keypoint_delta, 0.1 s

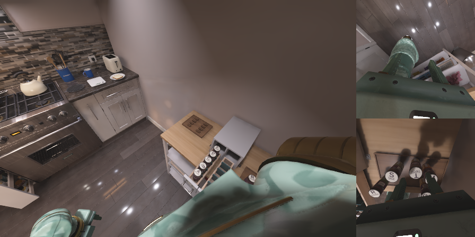R 565 639 193, -1 100 -2, 90 0 -44, 51. L -336 643 16, 0 100 1, 6 -1 100, 71. Base. Head -31 45. Camera 1661, 0 70 71, 100 0 0

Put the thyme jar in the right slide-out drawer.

R502501500500500500500500500 L500500500 B500500500 E501500
